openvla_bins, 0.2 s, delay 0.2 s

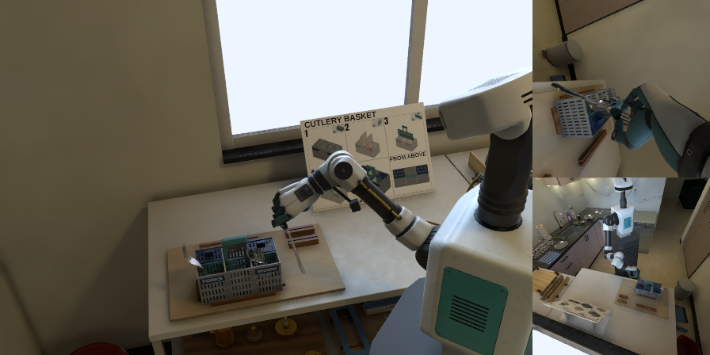R 36 118 1457, -47 54 70, -68 29 -68, 10, tips 18 29 107, 18 63 109, 7 45 63, -10 43 56, -22 42 51. Base. Camera 1129, -7 -82 -56

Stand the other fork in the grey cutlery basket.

91 127 113 146 114 134 0 128 128 128 128 128 128 128 128 128 128 128 128 128 128 128 128 128 128
